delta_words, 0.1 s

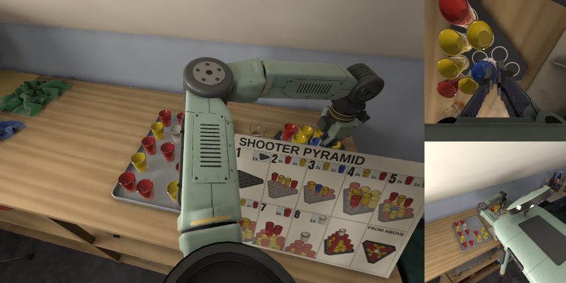R 362 495 422, 8 100 5, 11 4 -99, 4. Base. Head 12 48. Camera 585, 0 74 67, 100 0 0

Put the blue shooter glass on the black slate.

R right 2 down 1 away 7 close 4 B500500500
